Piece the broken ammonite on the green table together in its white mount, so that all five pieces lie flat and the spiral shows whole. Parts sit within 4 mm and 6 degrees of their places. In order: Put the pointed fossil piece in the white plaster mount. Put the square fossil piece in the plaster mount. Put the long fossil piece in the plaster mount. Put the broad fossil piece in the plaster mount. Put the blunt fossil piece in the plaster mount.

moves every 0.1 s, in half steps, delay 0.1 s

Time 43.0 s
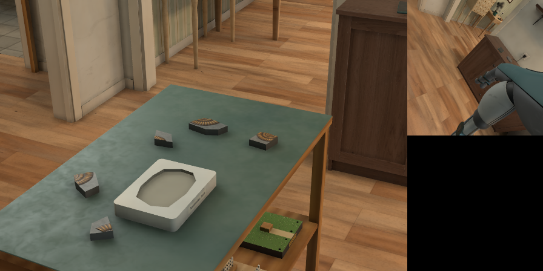C528 R645666676500600500505500600096t515488623i521606624m504606625e643606559

hold
B504500500
B514500500
B527500500
B540500500
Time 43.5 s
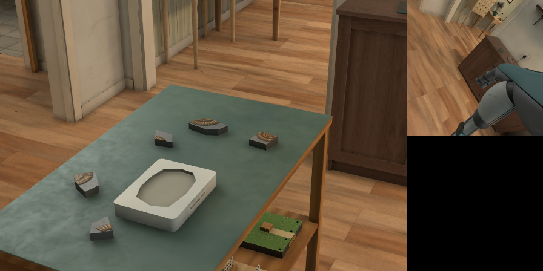C528 R640665678500600500505500600096t515488623i521606624m504606625e637606561

B550500500
B558500500
B562500501
B563500501
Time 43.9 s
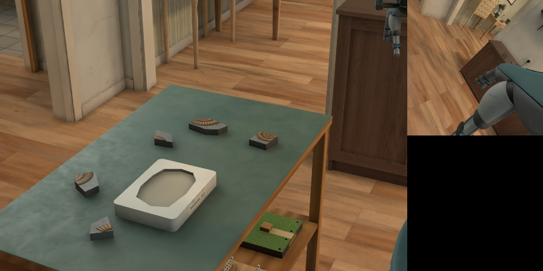C528 R621666687500600500505500600096t515488623i521606624m504606625e622606568

B560500501
B554500500
B545500500
B535500500
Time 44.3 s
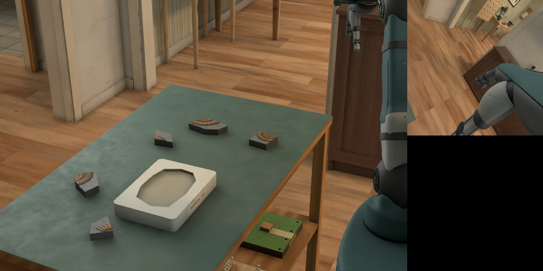C528 R596666698500600500504500600096t515488623i521606624m504606625e594606580

B522500500
hold
hold
hold
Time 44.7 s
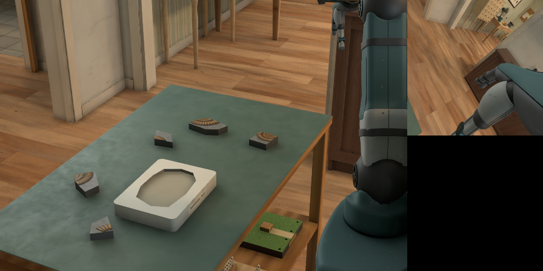C528 R591666700500600500504500600096t515488623i521606624m504606625e589606583

hold
hold
hold
hold
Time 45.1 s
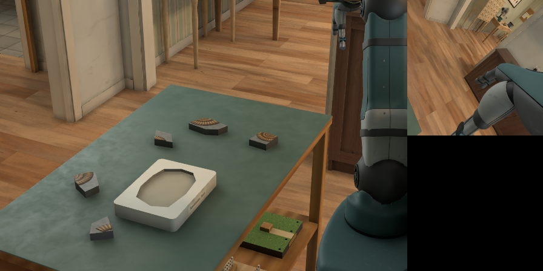C528 R591666700500600500504500600096t515488623i521606624m504606625e589606582

Ri499500500m500492500
Ri497500500m500470494
Ri495500500m501448474
Ri495500500m502450454
Rm502472458
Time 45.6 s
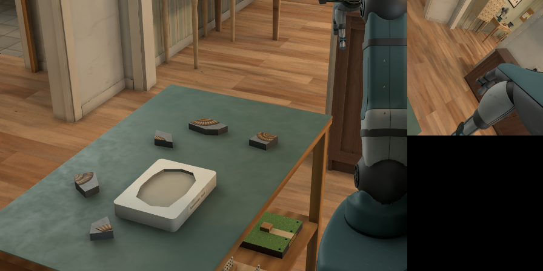C528 R591666700500600500504500600086t515488623i518605624m505572617e589606582

Rm501491477
Rm500499492
hold
Rm500500499
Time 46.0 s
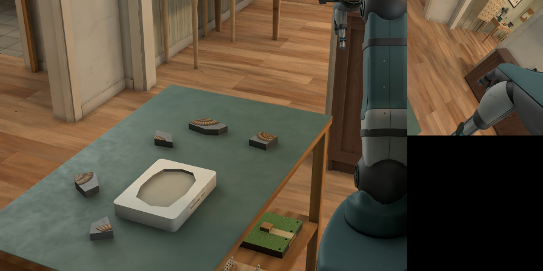C528 R591666700500600500504500600072t515488623i515605624m506544575e589606582

hold
R498500499t500507502i500488502
R491498496501498498500t500512502i500483502
R481498492501494498500t500511501i500485501
R462502484501488496500t500511500i500489500
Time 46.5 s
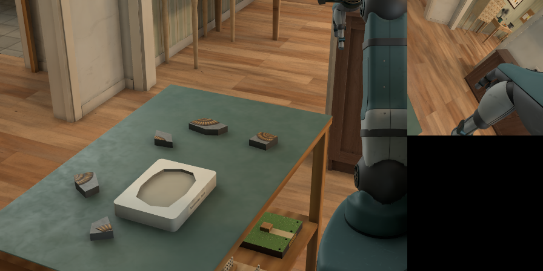C528 R589665699501600501502499600053t515498625i515589626m506544574e589606581

R445510478502480494500t500509500i500497500
R424516470504474491500t500510500i500496500
R405524462504468491500t500503500i500495500
R385530456502462489500t500515499i501481498m500500497
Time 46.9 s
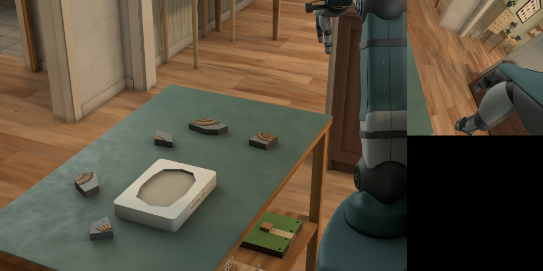C528 R577668694506600503487498599040t515508625i515584626m506544574e586604578

R369534451503458488500t500502500i500499500m501500500
R361538445505456489500i500502500m500500501
R356540442507456490500t500496500i500509501
R356542442507456490500i500504500
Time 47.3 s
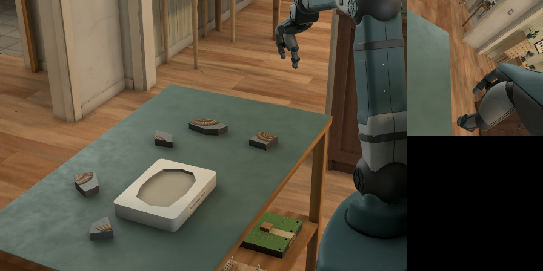C528 R547677682513599511453497588035t515512625i515580626m506544574e580602571

R353544442507454490500
R353544439508454491500
R353546439507456493500
R356546439507456493500
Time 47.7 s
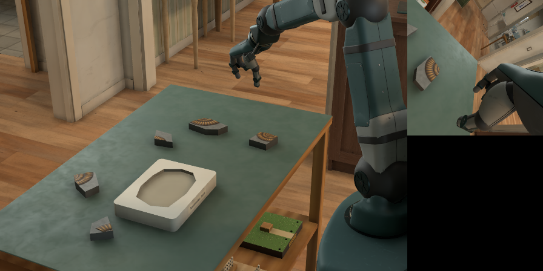C528 R522685672516597520429497571036t515512625i515582626m506544574e575602570

R356546439508456491500
R358546438510456492500
R362546441511460495500
R377542446511464495500
